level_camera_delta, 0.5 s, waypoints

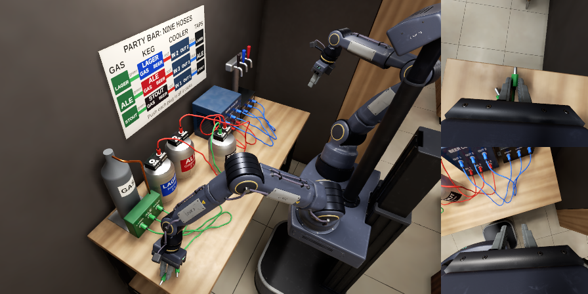R 428 596 1076, -19 97 17, 67 0 74, 31. L -187 961 371, -20 91 -38, -89 0 46, 14. Base. Camera 1759, 0 68 73, 100 -1 0

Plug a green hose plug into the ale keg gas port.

R500500500 L519394523512490494486 B500500500
